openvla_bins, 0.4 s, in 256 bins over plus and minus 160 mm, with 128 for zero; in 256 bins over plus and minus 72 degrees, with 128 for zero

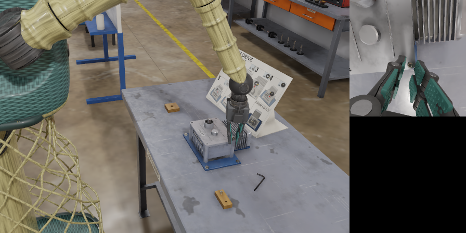R 231 81 1388, -2 86 51, 100 6 -4, 19. Base. Camera 1757, 3 -86 -52

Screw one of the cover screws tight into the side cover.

136 126 131 130 56 84 43 128 128 128
